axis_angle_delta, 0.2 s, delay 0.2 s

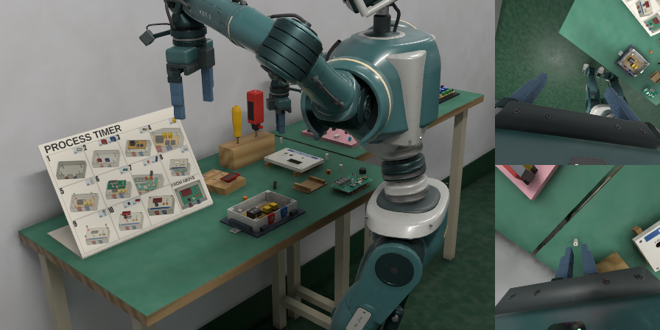R 500 -571 55, 0 0 -100, -63 78 0, 16. L 321 345 438, 0 0 -100, 0 -100 0, 110. Base. Camera -289 1429 818, 39 -84 -38, -91 -40 -4

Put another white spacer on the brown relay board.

right position: 0.1 -0.3 -1.5; rotation: -0.28 0.16 0.95 0.1; gripper: 2.6
left position: 0.0 0.0 0.0
base: 0.0 0.0 0.0
